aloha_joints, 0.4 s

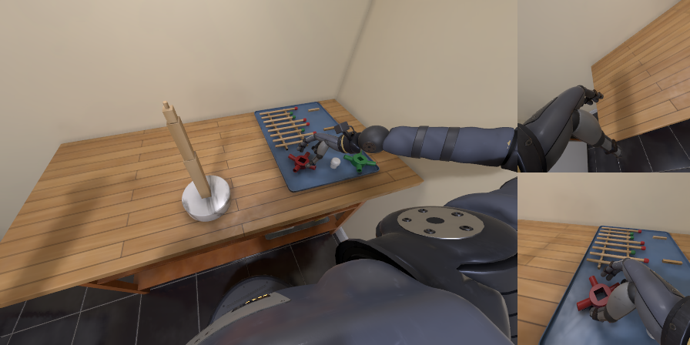R joints 44 100 -69 121 78 -16 55, 446 -368 49, 15 55 -82, 96 -27 0, 66, tips 15 6 124, 23 87 126, 6 87 126, -10 40 66, -21 39 60. L joints 74 106 -50 127 93 -74 26, 380 419 234, 0 0 -100, -100 0 0, 96, tips 15 12 123, 21 -106 124, 4 -106 125, -13 -107 122, -28 -104 102. Torso joints 600. Base. Camera 118 -31 506, 57 -26 -78, -42 -91 0
[1.296, 1.842, -0.870, 2.222, 1.624, -1.283, 0.456, 1.00, 0.015, 0.012, 0.123, 0.021, -0.106, 0.124, 0.004, -0.106, 0.125, -0.013, -0.107, 0.122, -0.028, -0.104, 0.102, 0.769, 1.745, -1.213, 2.105, 1.370, -0.277, 0.961, 0.69, 0.015, 0.006, 0.124, 0.023, 0.087, 0.126, 0.006, 0.087, 0.126, -0.010, 0.040, 0.066, -0.021, 0.039, 0.060, 0.600, 0.000, 0.000, 0.000]

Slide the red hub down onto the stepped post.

[1.296, 1.842, -0.870, 2.222, 1.623, -1.283, 0.456, 1.00, 0.015, 0.012, 0.123, 0.021, -0.106, 0.124, 0.004, -0.106, 0.125, -0.013, -0.107, 0.122, -0.028, -0.104, 0.102, 0.750, 1.706, -1.262, 2.076, 1.240, -0.225, 1.051, 0.69, 0.015, 0.006, 0.124, 0.023, 0.087, 0.126, 0.006, 0.087, 0.126, -0.010, 0.040, 0.066, -0.021, 0.039, 0.060, 0.600, 0.000, 0.000, 0.000]
